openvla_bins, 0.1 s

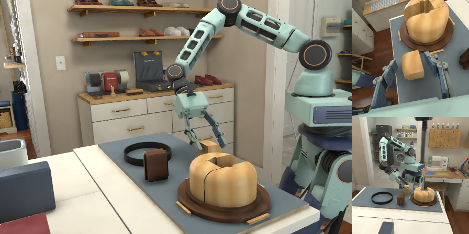R 103 81 911, 36 80 -48, -88 13 -45, 76. Camera 1259, -4 -97 -23

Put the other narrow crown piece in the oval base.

128 129 128 128 128 128 67
